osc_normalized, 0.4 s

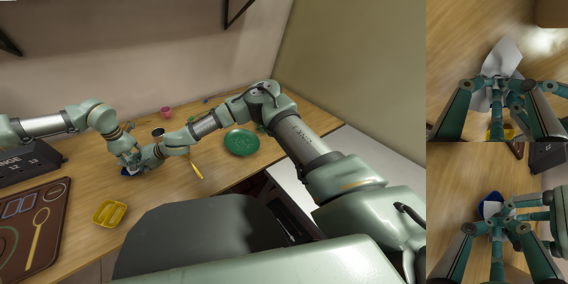R 453 236 839, 19 75 -63, 92 9 39, 0, tips 0 -7 147, 6 4 147, -6 4 147. L 483 262 824, -2 -7 -100, 27 -96 6, 3, tips 0 10 146, 9 -5 145, -8 -5 144. Base. Head -9 49. Camera 104 -9 1324, 65 -10 -75, -15 -99 0

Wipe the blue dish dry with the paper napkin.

[-0.003, 0.003, -0.030, 0.000, 0.000, 0.000, 1.00, 0.000, 0.000, 0.000, 0.000, 0.000, 0.000, 0.000, 0.000, 0.000, -0.002, -0.002, -0.001, 0.000, 0.000, 0.000, 1.00, 0.000, 0.000, 0.000, 0.000, 0.000, 0.000, 0.000, 0.000, 0.000, 0.000, 0.000, 0.000, 0.000, 0.000]
